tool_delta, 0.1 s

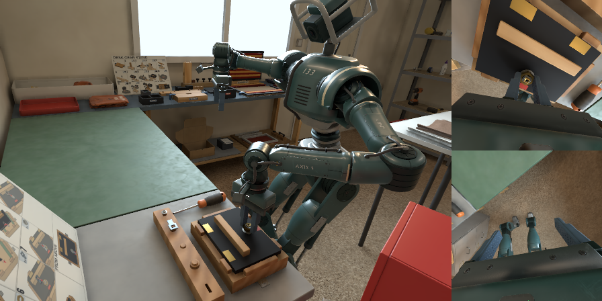R -6 322 1134, 0 100 0, -19 0 98, 110. L 100 504 601, 0 100 0, -71 0 70, 25. Base. Camera 1376, 3 43 90, 100 -7 0

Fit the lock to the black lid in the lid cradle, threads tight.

R500500500 L501500501500501560475 B500500500
